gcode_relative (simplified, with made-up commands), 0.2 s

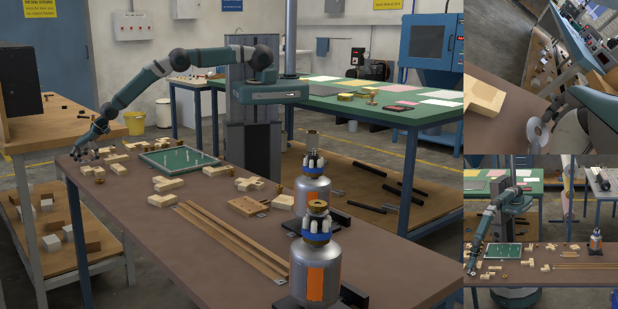R 71 -753 14, 0 0 -100, -1 -100 0, 21, tips 17 21 107, 17 71 107, 7 44 65. Base. Camera 1892 -479 569, -94 18 -29, 19 98 -2

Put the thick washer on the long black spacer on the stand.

G91 G1 X-0.4 Y0.7 Z2.2 A0.0 B0.0 C0.0 S6.0
